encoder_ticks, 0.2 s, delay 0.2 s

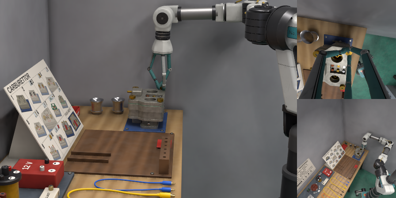R joints 90 132 -93 94 -93 85 17, 84 -722 118, -2 -4 -100, -57 82 -2, 10, tips 0 -5 199, 2 -14 196, -4 14 198. Torso joints 410. Base. Camera 1109 966 644, -48 -83 -28, -87 49 2
3077,3555,986,3119,993,3019,2240,10,0,-5,199,2,-14,196,-4,14,198,410,0,0,2048

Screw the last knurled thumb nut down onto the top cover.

3074,3561,988,3120,990,3023,2239,3,0,-1,197,-3,-14,194,1,8,196,410,0,0,2048
